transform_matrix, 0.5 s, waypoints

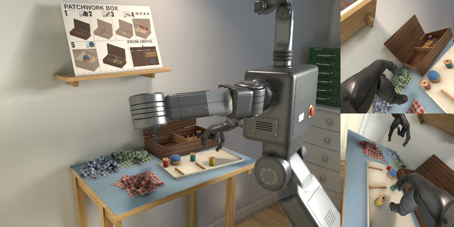R 315 -51 86, 20 13 -97, 81 53 24, 41, tips 15 19 124, 24 75 125, 7 75 125, -10 40 66, -21 39 59. L 461 176 172, 26 -22 -94, -73 60 -34, 73, tips 15 -2 125, 24 -90 126, 6 -91 125, -10 -40 66, -21 -39 60. Base. Camera -393 1082 604, 62 -74 -26, -77 -64 -2
right matrix: -0.543 0.815 0.204 0.315 0.840 0.527 0.129 -0.051 -0.002 0.242 -0.970 0.086; gripper: 0.041; thumb: 0.015 0.019 0.124; index: 0.024 0.075 0.125; middle: 0.007 0.075 0.125; ring: -0.010 0.040 0.066; little: -0.021 0.039 0.059
left matrix: -0.633 -0.728 0.264 0.461 -0.774 0.595 -0.215 0.176 -0.001 -0.340 -0.940 0.172; gripper: 0.073; thumb: 0.015 -0.002 0.125; index: 0.024 -0.090 0.126; middle: 0.006 -0.091 0.125; ring: -0.010 -0.040 0.066; little: -0.021 -0.039 0.060
base: 0.000 0.000 0.000

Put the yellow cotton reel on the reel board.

right matrix: -0.585 0.783 0.209 0.297 0.811 0.566 0.149 -0.035 -0.002 0.257 -0.967 0.071; thumb: 0.015 0.018 0.124; little: -0.021 0.040 0.059
left matrix: -0.633 -0.728 0.264 0.461 -0.774 0.595 -0.215 0.177 0.000 -0.340 -0.940 0.172; thumb: 0.016 -0.003 0.124; index: 0.024 -0.091 0.126
